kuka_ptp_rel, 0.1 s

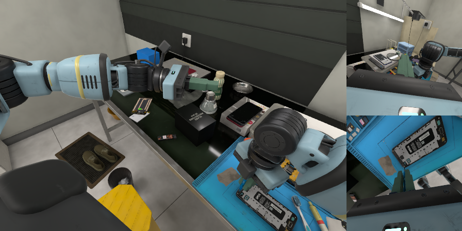R joints 102 12 -76 93 73 -100 112, 486 -2 75, 0 1 -100, -57 -82 -1, 7. L joints 122 64 -99 105 13 29 74, 564 161 288, 34 -94 0, -94 -34 0, 0. Torso joints 359. Base. Camera 201 46 508, 63 41 -66, 55 -84 0

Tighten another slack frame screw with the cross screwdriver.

R: PTP_REL {A1 1.16, A2 0.07, A3 -1.31, A4 -0.26, A5 1.25, A6 1.03, A7 -11.80}
R: GRIP(4.7)
L: PTP_REL {A1 0.10, A2 0.00, A3 -0.01, A4 0.02, A5 -0.04, A6 -0.02, A7 0.09}
L: GRIP(0.4)
